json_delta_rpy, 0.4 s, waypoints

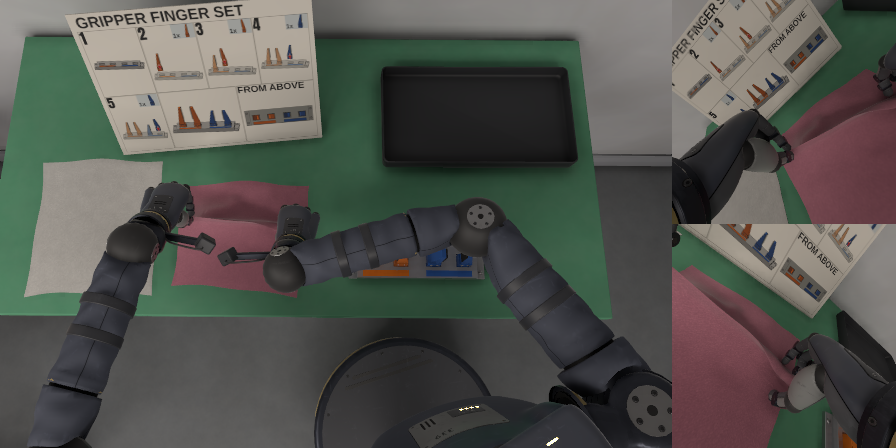R 516 145 16, 0 0 -100, 93 -37 0, 29, tips 15 16 124, 15 77 125, 6 44 74, -10 40 66, -21 39 60. L 595 322 77, 0 0 -100, -93 37 0, 0, tips 16 -40 125, 17 -55 126, 7 -45 64, -10 -43 57, -22 -41 52. Base. Camera 260 137 1040, 24 -8 -97, -30 -95 0

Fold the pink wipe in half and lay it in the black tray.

{"right": {"position": {"x": 0.3, "y": 0.1, "z": -2.7}, "rotation": {"roll": 0.0, "pitch": -0.1, "yaw": 0.0}, "grip": 0.30, "thumb": {"thumb_x": 0.1, "thumb_y": 0.1, "thumb_z": 0.0}, "index": {"index_x": 0.0, "index_y": 0.1, "index_z": 0.0}, "middle": {"middle_x": 0.0, "middle_y": 0.0, "middle_z": 0.3}, "ring": {"ring_x": -0.1, "ring_y": 0.2, "ring_z": 0.0}, "little": {"little_x": 0.2, "little_y": 0.0, "little_z": 0.0}}, "left": {"position": {"x": 0.0, "y": -0.1, "z": 0.0}, "thumb": {"thumb_x": -0.1, "thumb_y": -10.3, "thumb_z": -3.3}, "index": {"index_x": 1.6, "index_y": 9.8, "index_z": -3.2}, "middle": {"middle_x": 0.0, "middle_y": 0.5, "middle_z": -0.5}, "ring": {"ring_x": -0.1, "ring_y": 0.4, "ring_z": -1.1}, "little": {"little_x": 0.4, "little_y": 0.0, "little_z": 0.2}}}
